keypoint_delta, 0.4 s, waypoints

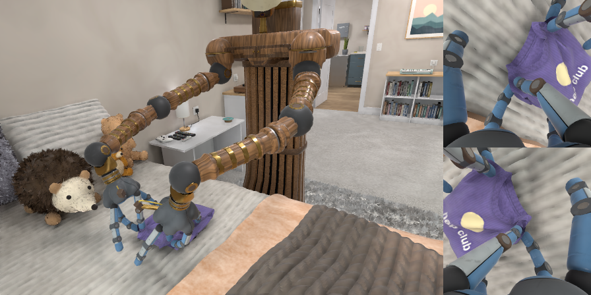R -320 570 741, 40 90 -18, -88 43 21, 1, tips 0 1 179, 119 0 176, 2 22 178, -119 0 176. L -200 571 666, -30 91 27, -68 -41 61, 0, tips 0 4 178, 119 0 176, 0 -16 178, -118 0 176. Base. Camera 618, -3 37 93, 100 7 0

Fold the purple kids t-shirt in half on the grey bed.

R498498501505498499493503501t500488501i517500490m498502500r483500490 L501499499493496507506504495t500515501i517500490m500495499r483500490 B500500500
